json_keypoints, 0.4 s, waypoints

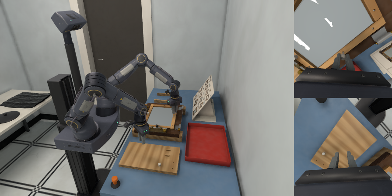R 412 -118 153, 0 0 -100, -70 72 0, 26. L 565 299 124, 0 0 -100, 71 70 0, 16. Base. Camera 698 -1006 907, -23 86 -45, 97 23 -5
{"right": {"points": [412.4, -118.4, 272.6, 428.5, -134.6, 152.5, 396.5, -101.7, 152.6]}, "left": {"points": [565.2, 298.9, 244.0, 578.1, 311.5, 124.0, 552.7, 286.6, 123.9]}, "base": [0.0, 0.0, 0.000]}

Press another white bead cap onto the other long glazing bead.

{"right": {"points": [412.6, -118.7, 272.4, 428.7, -135.0, 152.4, 396.4, -102.4, 152.5]}, "left": {"points": [562.7, 299.6, 238.0, 572.5, 310.1, 118.1, 553.5, 291.1, 117.9]}, "base": [0.0, -0.2, 0.000]}
